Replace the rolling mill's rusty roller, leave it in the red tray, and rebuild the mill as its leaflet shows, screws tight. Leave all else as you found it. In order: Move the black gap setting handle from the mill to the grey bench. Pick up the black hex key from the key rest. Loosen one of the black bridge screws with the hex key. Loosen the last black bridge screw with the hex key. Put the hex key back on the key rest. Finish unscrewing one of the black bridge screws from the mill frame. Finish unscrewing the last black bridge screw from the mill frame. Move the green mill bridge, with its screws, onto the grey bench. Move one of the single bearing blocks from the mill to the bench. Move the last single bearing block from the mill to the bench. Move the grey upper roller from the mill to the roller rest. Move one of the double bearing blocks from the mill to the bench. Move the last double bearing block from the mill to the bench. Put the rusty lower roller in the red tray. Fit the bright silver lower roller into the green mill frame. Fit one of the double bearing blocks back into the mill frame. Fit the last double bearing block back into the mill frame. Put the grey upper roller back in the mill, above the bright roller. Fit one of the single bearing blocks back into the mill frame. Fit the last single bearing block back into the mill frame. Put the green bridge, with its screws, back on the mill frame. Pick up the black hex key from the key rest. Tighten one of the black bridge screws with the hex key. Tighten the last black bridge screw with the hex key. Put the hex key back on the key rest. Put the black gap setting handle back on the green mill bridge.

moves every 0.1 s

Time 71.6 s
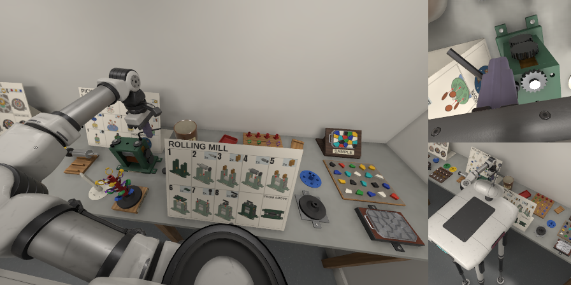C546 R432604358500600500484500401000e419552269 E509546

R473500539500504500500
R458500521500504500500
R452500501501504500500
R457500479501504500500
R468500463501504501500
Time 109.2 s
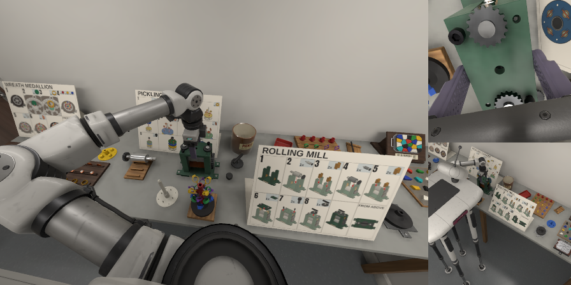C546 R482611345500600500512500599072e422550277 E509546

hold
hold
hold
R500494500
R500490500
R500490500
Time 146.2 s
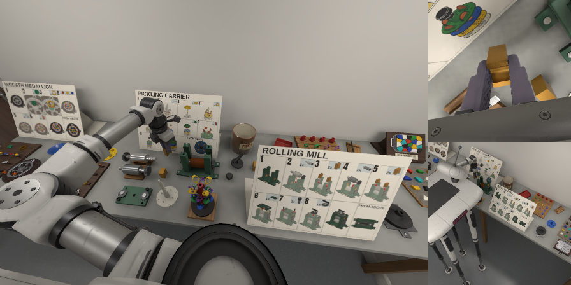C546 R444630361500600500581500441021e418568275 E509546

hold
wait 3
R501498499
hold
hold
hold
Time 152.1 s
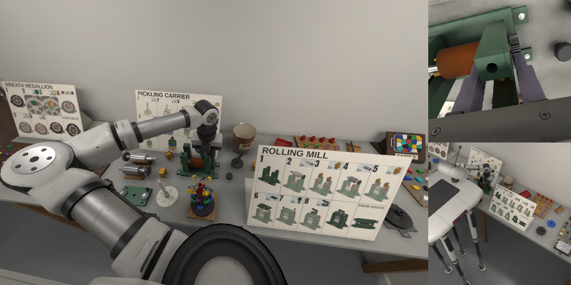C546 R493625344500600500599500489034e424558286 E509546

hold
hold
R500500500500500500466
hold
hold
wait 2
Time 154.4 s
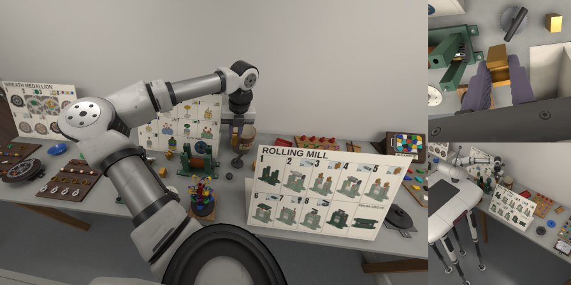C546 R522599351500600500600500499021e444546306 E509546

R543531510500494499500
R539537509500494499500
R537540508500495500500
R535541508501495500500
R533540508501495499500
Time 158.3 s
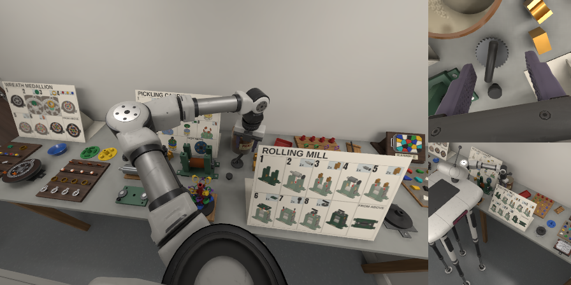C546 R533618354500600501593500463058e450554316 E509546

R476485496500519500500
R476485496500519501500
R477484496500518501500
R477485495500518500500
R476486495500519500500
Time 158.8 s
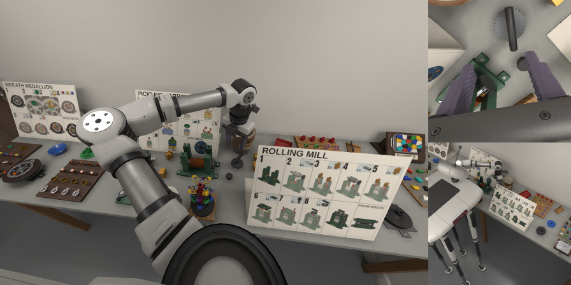C546 R520610352501600501575500434058e441554307 E509546

R476486496500519501500
R476488496499518501500
R476490496499518500500
R476493496500518500500
R475495495500519501500
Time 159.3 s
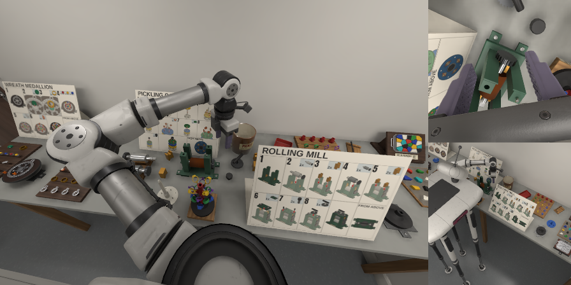C546 R507604350501600501548500412058e433555298 E509546

R475496495500519501500
R475498496500518500500
R475501496500518500500
R474503495500519501500
R475505495500519501500e489500480
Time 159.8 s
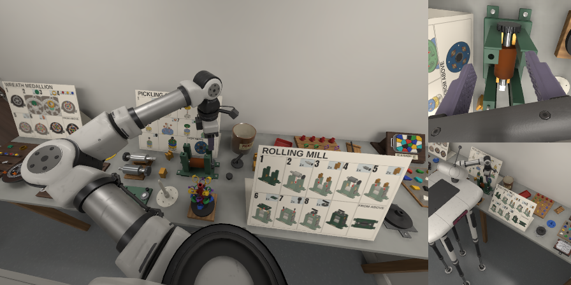C546 R494603347500600501515501401058e425560289 E509546

R475507496500518500500e489496477
R477507496500516500500
R481507497499513501500
R488505498500508501500
R495502499500503500500
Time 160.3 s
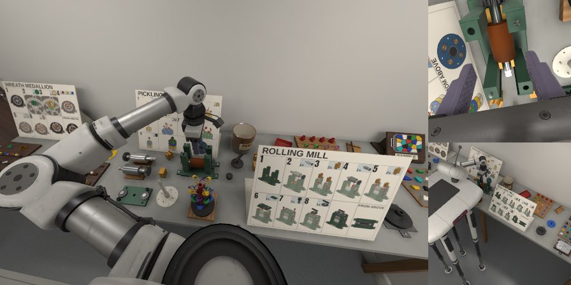C546 R484607345500600501489501401058e421561281 E509546

R499500500500501500500
hold
R500500500
R500506500
R501517500
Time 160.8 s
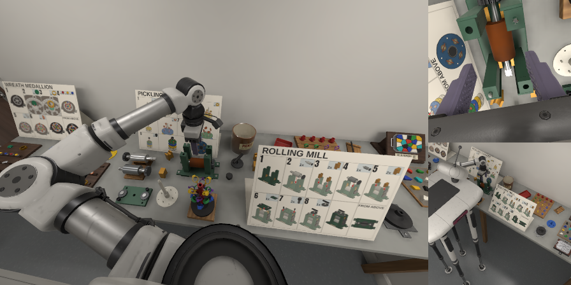C546 R483608345500600501488501401058e421562281 E509546

R501528500499500500500
R501536500
R500539500
R500539500
R500535500
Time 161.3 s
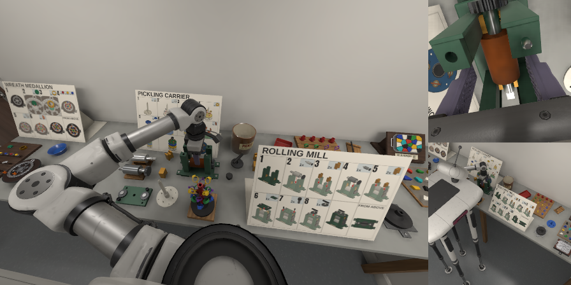C546 R484626345500600499488499401058e420571281 E509546

R500528500
R500518500
R500508500
R500502500
hold
R500501500500500500460
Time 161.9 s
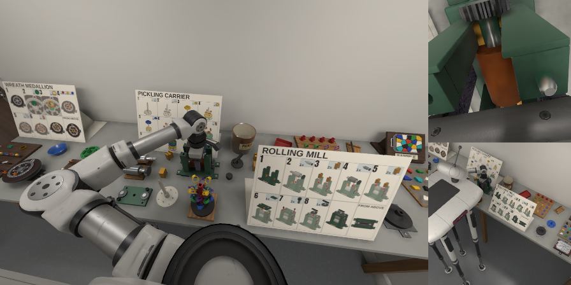C546 R484634345500600500488500401058e420575281 E509546

R500501500500500500460
R500501500500500500460
hold
R500501499500500500460
R500501500500500500460
R500501500500499499490
R500501500500499499490
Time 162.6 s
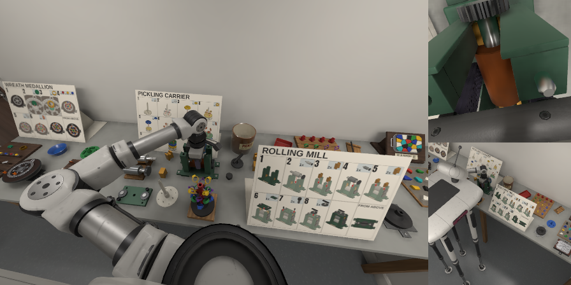C546 R483634345499600500488500401042e420574281 E509546

R500501500500500499490
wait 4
R500489500
R500477500
R500462500
R501451500
R500449500
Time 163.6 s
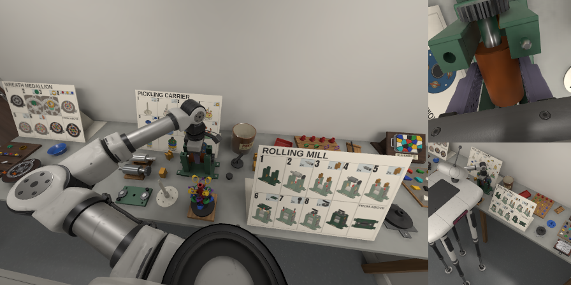C546 R483621345500600499488499401042e420568281 E509546

R501452500
R504455499501499500500
R510459497501497500500
R526471494500491500500
R542484492500486500500
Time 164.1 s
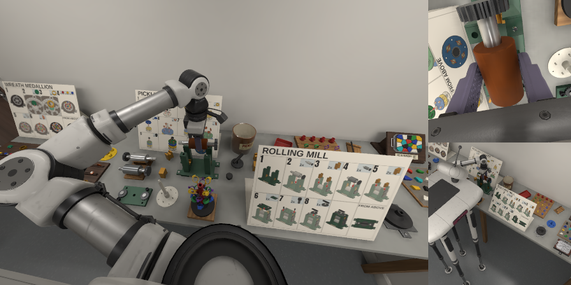C546 R489601344500600500494500400042e423556283 E509546

R552490493500485500500
R553491496500485500500e525483532
R552493501500484500500
R551495506500483500500
R551495512500483500500
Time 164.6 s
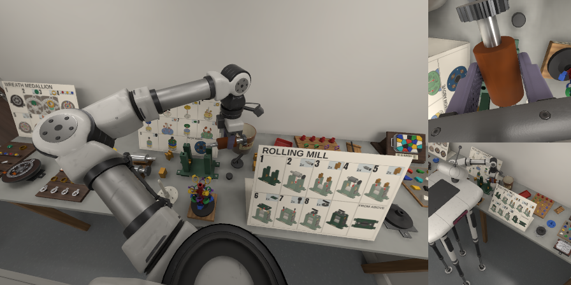C546 R516598343500600500524500403042e437547299 E509546

R550496515500483499500e537502539
R550499518501483499500e538508539
R549503520501483500500
R546508522500483500500
R544513523500483499500
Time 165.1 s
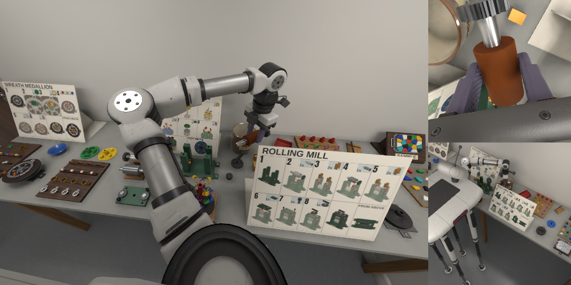C546 R539600352499600500550500413042e459547318 E509546

R540518526500483499500
R537522527501483500500
R534526528501483500500
R533527528500484500500
R531528528500484500500
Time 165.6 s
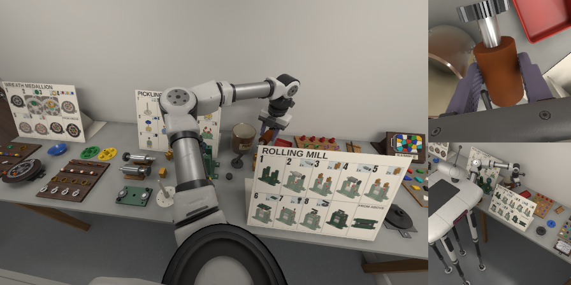C546 R561614367500600499576500435042e479552329 E509546

R530526526501485500500
R524521521501487500500
R518514516501490500500
R509507509
R502500504
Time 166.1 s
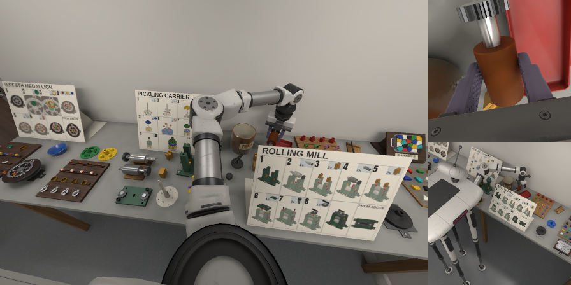C546 R573626377499600500588500452042e494559333 E509546

hold
hold
hold
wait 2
R500495499
hold
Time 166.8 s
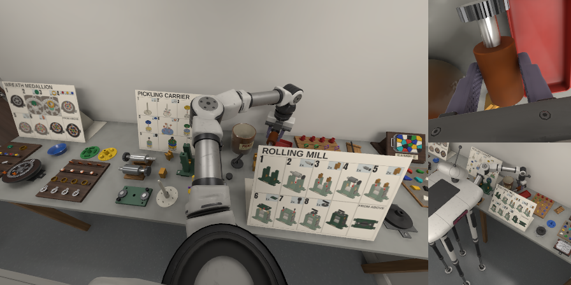C546 R573626377499600500588501452042e494559333 E509546

hold
hold
R510500493499500500500
R522505487
R530510482499500500500
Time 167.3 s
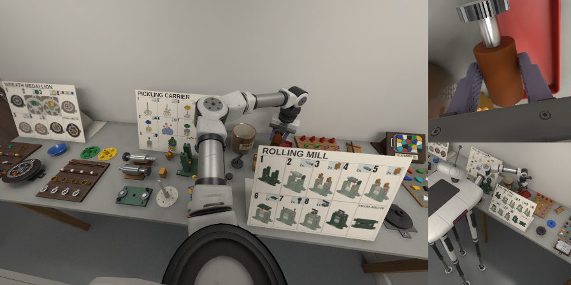C546 R579628374499600499588500452042e497560334 E509546

R530513483
R520518488
R509522495
R501519499
R500512500
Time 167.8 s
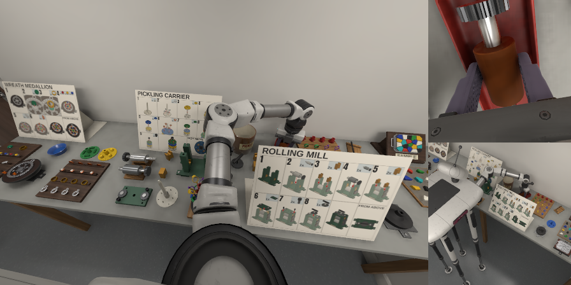C546 R586638370499600499588500452042e504566335 E509546

R499504499
hold
hold
R500498500
R500501500499500500510
R500501500500500500509
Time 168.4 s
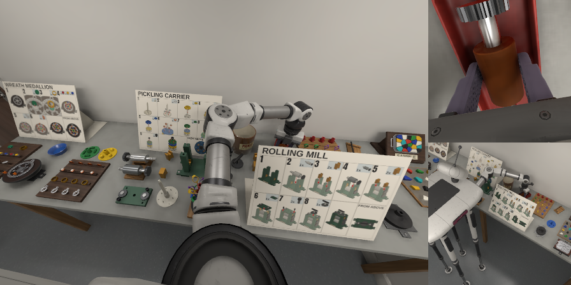C546 R586640370500600498588499452042e504567336 E509546

hold
hold
hold
hold
R500497500
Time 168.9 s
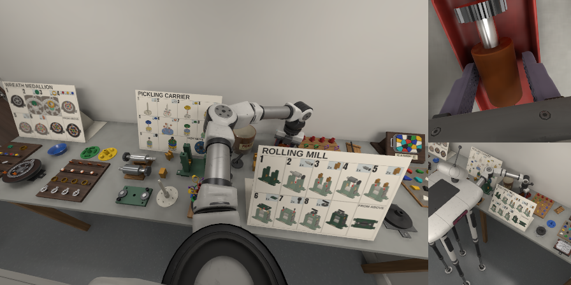C546 R586640370500600499588500452051e504567335 E509546

R500486500
R498472500
R489464499500496500500
R478462498500492500500
R465466497499488500500
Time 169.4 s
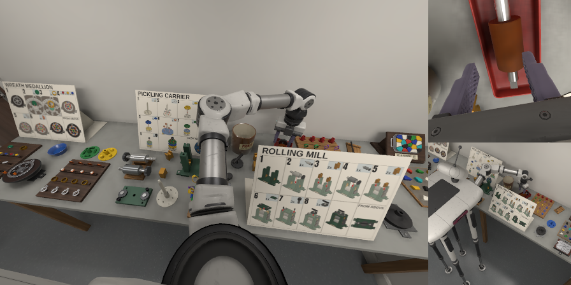C546 R580625369500600499591500459051e499559334 E509546

R457469496499486500500
R452472495500484500500
R452472495500483500500
R451472496500483501500e458485483
R451472496499484501500e458495484
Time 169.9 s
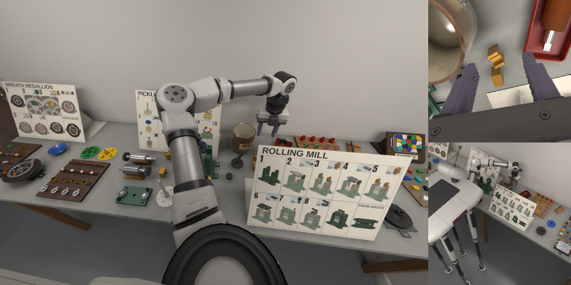C546 R555609367500600499599500487051e476548327 E509546

R451474496499484500500e459497483
R450476496499483500500e461492479
R448479495500483501500e462491476
R447483495500483501500e461503477
R446488496500483500500e461507476
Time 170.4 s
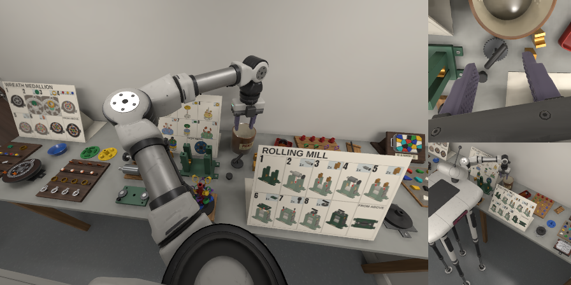C546 R528598365501600499598499518051e455546316 E509546

R445494496499483500500e463504473
R445497495499483501500
R445499494500483501500
R444500495500484500500
R444500495500484500500
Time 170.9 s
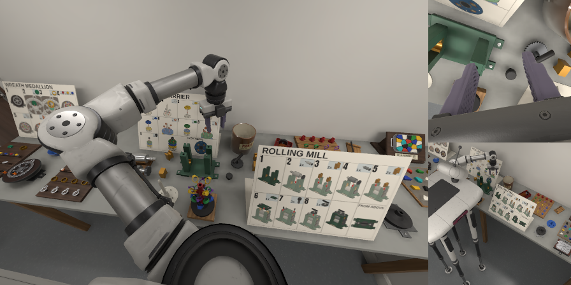C546 R498597362501600499588499547051e437547299 E509546

R445500495500484500500
R445500495500483501500
R445502495499483501500
R445504495499483500500
R445508495500484500500
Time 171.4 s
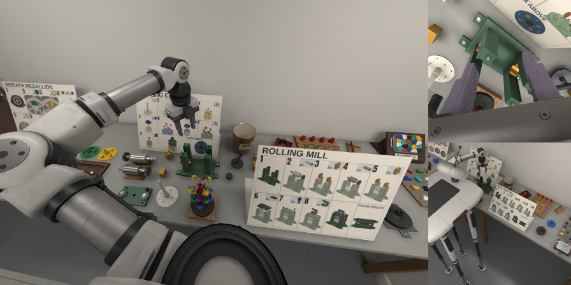C546 R469598359501600499570500572051e426548282 E509546

R446511496500484501500
R447515496500483501500e488511478
R448520495500483500500
R449523495500483500500
R450524495500484501500
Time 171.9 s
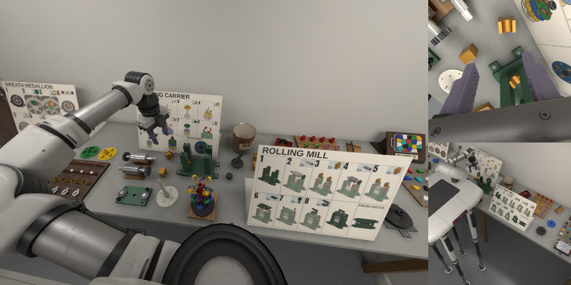C546 R444606357501600499547500588051e419553270 E509546

R451524496500484501500
R451525496500484500500
R451525496500483500500
R453523496500484501500
R461519496500487501500
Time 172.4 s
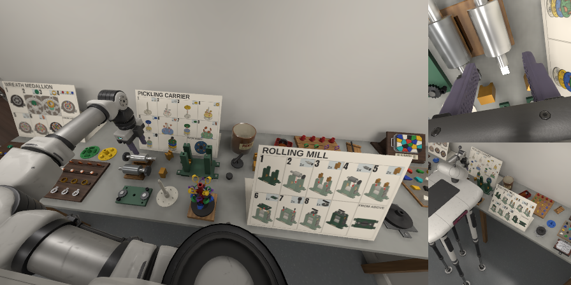C546 R416620354501600499517501599051e416560264 E509546

R471515497500490501500
R484508499
hold
R500500500501500500500
hold
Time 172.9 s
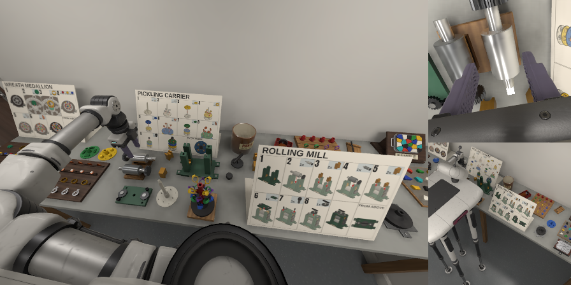C546 R410623353500600500510500599051e415562263 E509546

R500500500500500500500
R500502500
R500513501
R499525502
R499530502
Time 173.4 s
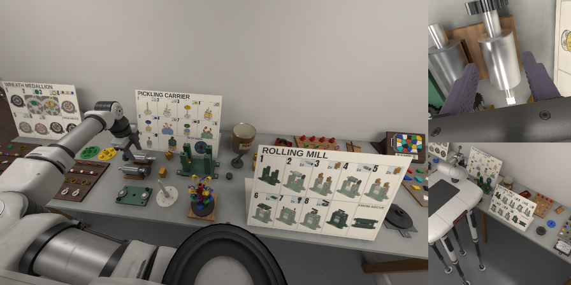C546 R410630354500600500510500599051e415565264 E509546

R500528501
R500517500
R500506500
hold
R500500500500500500460
R500500500500500500460
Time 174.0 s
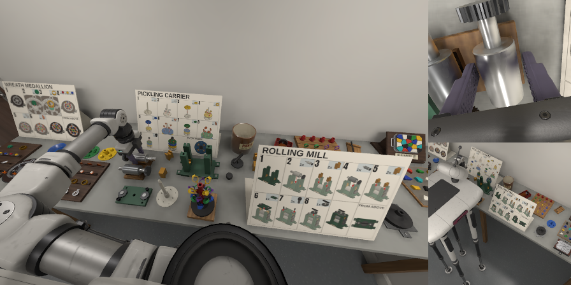C546 R410636354500600500510500599051e415568264 E509546

R500500500500500500460
R500500500500500500460
R500500500500500500490
R500500500500500500490
R500500500500500500490
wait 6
R501500501
hold
hold
R501487500
R501474500500501500500
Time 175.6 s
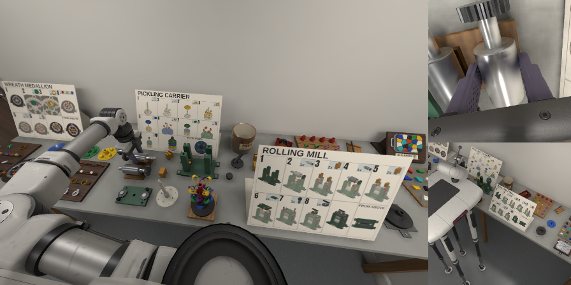C546 R410634354500600499510501599042e415568264 E509546

R501466500501506501500
R501465500501512501500
R502469500500516500500
R502473500500518500500
R503476499500519500500
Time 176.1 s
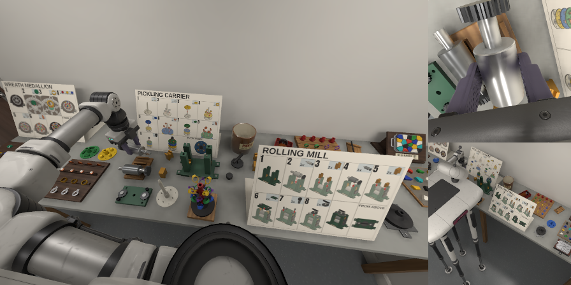C546 R411620354500600500535500594042e416561263 E509546

R503476499500519500500
R503475499500518500500
R503476499500518500500
R504477499500519500500
R506479499500519500500
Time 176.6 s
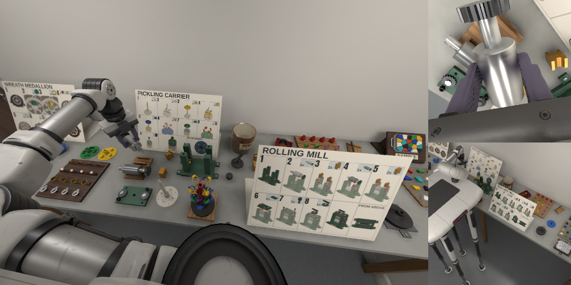C546 R413609353500600499565500576042e417557263 E509546

R508480499500519500500
R509482498500519500500
R511484498501518500500
R512485498500518500500
R512487498500518500500
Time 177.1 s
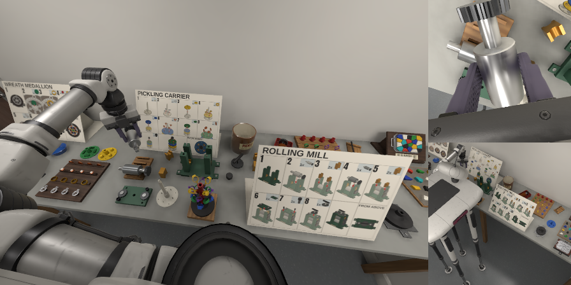C546 R418602353500600499587500549042e417554263 E509546

R513488499500519500500
R514490498500519500500e499503500
R516491497500519500500e499503500
R517493497500518500500e500501500
R518494497500518500500
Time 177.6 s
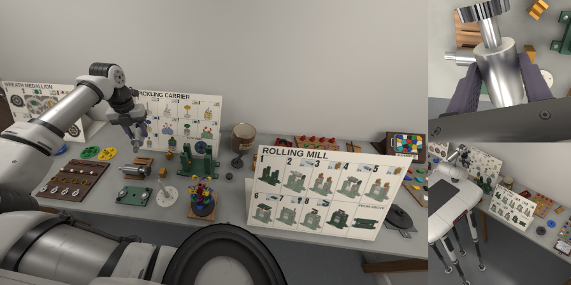C546 R426599352500600500599500517042e417555263 E509546

R519495498500519500500
R520496497500519500500
R520496497500518500500
R521496497500518500500
R521496497500519500500
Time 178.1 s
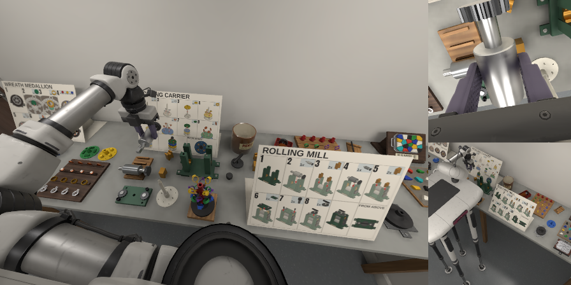C546 R436598351500600500599500486042e417555264 E509546

R521497497500519500500
R521497497500519500500
R521496497500518499500
R521496497500518499500
R521497497500519500500
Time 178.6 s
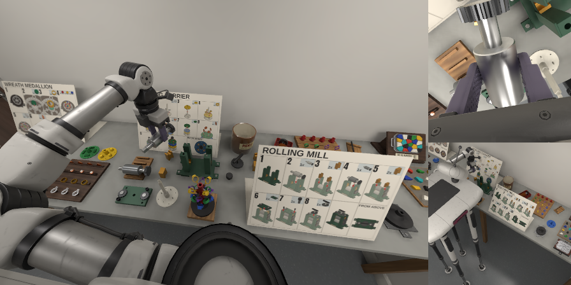C546 R448598349500600500586500450042e417557266 E509546

R521497497500519500500
R521496497500518500500e503493505
R521496497500518500500e504485502
R521496497500519500500e504488503
R521497496500519500500e503496506
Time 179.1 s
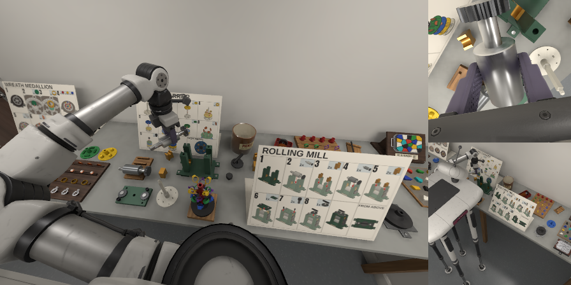C546 R459598348500600500564500423042e418554268 E509546

R521497497500519500500e502501508
R520497497500518500500e502502509
R519497497500518500500e502502509
R518497497500519500500e502502509
R517497498500519500500e502503509
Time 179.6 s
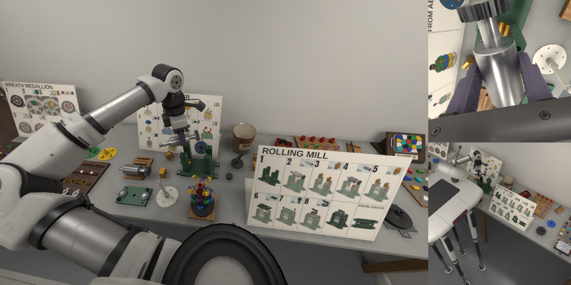C546 R470599347500600500534500406042e419556272 E509546

R516497498500518500500e502503508
R516497498500518500500e502503508
R518498497500518500500e503502510
R521500497500518500500e504502512
R522503497500517500500e504504513
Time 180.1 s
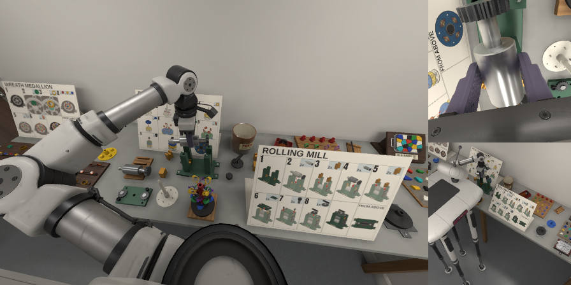C546 R479600346500600500501500400042e421557278 E509546

R519507498500515500500e503506511
R512512498500510500500e501508507
R505515499500505500500e499507502
R501509499
hold
